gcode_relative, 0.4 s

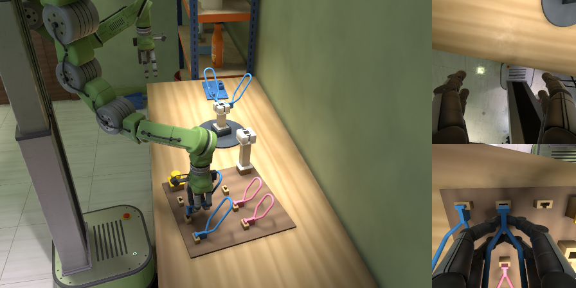R 352 -506 863, -4 0 -100, -3 100 0, 1, tips 18 -8 146, 18 9 146, -18 5 145, -18 -4 145. L 341 187 1045, 0 0 -100, 0 -100 0, 126, tips 18 74 147, 18 -74 147, -18 -74 147, -18 74 147. Base. Camera 102 -1337 1737, 28 76 -59, 94 -33 1

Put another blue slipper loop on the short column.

T1 G91 G1 X0.0 Y-0.1 Z3.5 A0.0 B0.0 C0.0 S0.0
T1 M100 (middle) 0.0 -0.5 -1.0
